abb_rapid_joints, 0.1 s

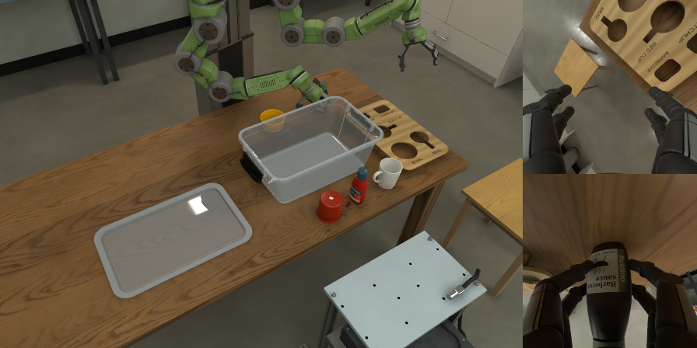R joints -45 -35 65 76 55 -92 -107, 313 190 805, 1 64 -77, -100 0 -1, 46, tips 19 -30 145, 18 32 146, -18 26 146, -18 -34 146. L joints 34 11 72 44 62 -132 48, 580 461 998, 44 2 -90, -80 -44 -40, 110, tips 18 63 147, 18 -63 147, -18 -64 146, -18 64 147. Torso joints 628. Base. Camera 1259 -1037 1939, -51 47 -72, 68 73 0
T_ROB_R: MoveAbsJ [-44.6,-34.6,64.7,76.3,54.9,-92.4,-107.1], vmax, fine, tool0;
T_ROB_R: g_MoveTo 45.8;
T_ROB_R: Set_thumb [18.9,-29.7,145.4];
T_ROB_R: Set_index [18.4,32.1,146.2];
T_ROB_R: Set_middle [-18.4,25.6,145.8];
T_ROB_R: Set_ring [-18.4,-33.9,145.8];
T_ROB_L: MoveAbsJ [33.6,11.0,72.4,44.4,62.3,-132.4,47.6], vmax, fine, tool0;
T_ROB_L: g_MoveTo 110.4;
T_ROB_L: Set_thumb [18.5,63.3,146.6];
T_ROB_L: Set_index [18.4,-63.1,146.6];
T_ROB_L: Set_middle [-18.4,-63.5,146.5];
T_ROB_L: Set_ring [-18.4,63.7,146.7];
Set_torso [628.2];
Set_base [0.0,0.0,0.0];

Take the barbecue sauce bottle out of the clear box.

T_ROB_R: MoveAbsJ [-44.5,-34.6,64.6,76.3,54.9,-92.3,-107.2], vmax, fine, tool0;
T_ROB_R: g_MoveTo 32.3;
T_ROB_R: Set_thumb [18.9,-29.2,144.9];
T_ROB_R: Set_index [18.4,29.1,145.7];
T_ROB_R: Set_middle [-18.4,24.1,145.3];
T_ROB_R: Set_ring [-18.4,-30.9,145.3];
T_ROB_L: MoveAbsJ [32.5,11.9,72.4,43.0,61.8,-133.0,48.9], vmax, fine, tool0;
T_ROB_L: g_MoveTo 110.1;
T_ROB_L: Set_thumb [18.5,63.1,146.6];
T_ROB_L: Set_index [18.4,-63.0,146.6];
T_ROB_L: Set_middle [-18.4,-63.9,146.4];
T_ROB_L: Set_ring [-18.4,64.7,146.6];
